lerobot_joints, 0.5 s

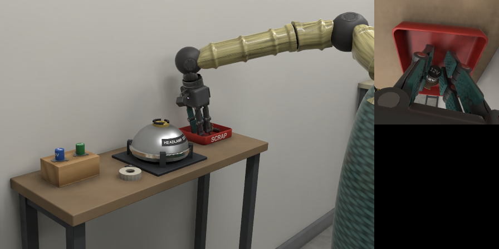R joints 115 18 62 84 108 87 -33, 819 -39 39, 1 -26 -96, 100 2 0, 21. Torso joints 504. Camera -342 824 466, 79 -55 -28, -56 -83 5
{"j1.pos": 115.5, "j2.pos": 18.0, "j3.pos": 62.1, "j4.pos": 84.5, "j5.pos": 108.1, "j6.pos": 87.2, "j7.pos": -33.2, "grip.pos": 18, "t1.pos": 503.7}

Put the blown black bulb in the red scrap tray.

{"j1.pos": 115.3, "j2.pos": 18.0, "j3.pos": 62.0, "j4.pos": 84.5, "j5.pos": 108.0, "j6.pos": 87.1, "j7.pos": -33.1, "grip.pos": 34, "t1.pos": 503.7}
